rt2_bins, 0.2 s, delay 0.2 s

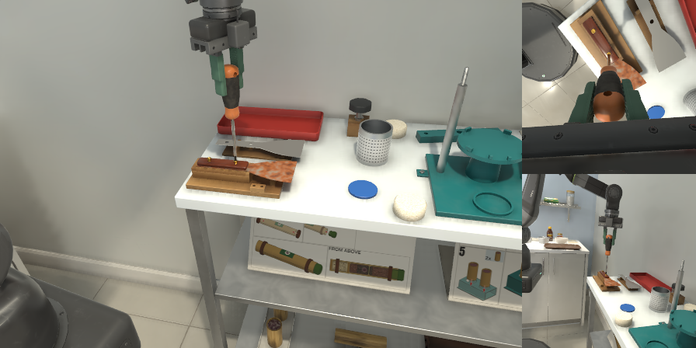R 529 -120 219, 0 1 -100, 94 -34 0, 31. Base. Camera -61 -446 492, 74 34 -58, 39 -92 -5

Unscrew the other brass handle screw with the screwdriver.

0 130 128 128 129 128 217 255 128 128 128
